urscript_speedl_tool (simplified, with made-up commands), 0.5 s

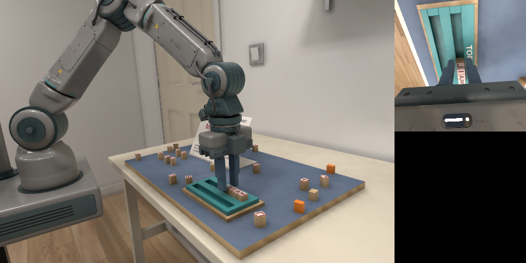R 51 241 533, 0 100 1, 84 -1 54, 24. Base. Camera 299, -2 22 98, 100 7 0

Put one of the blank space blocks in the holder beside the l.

speedl(in_tool([0.126, 0.059, -0.040, -0.01, 0.00, 0.55]), a=5)
rq_move(188)
set_base([0.000, 0.000, 0.000])
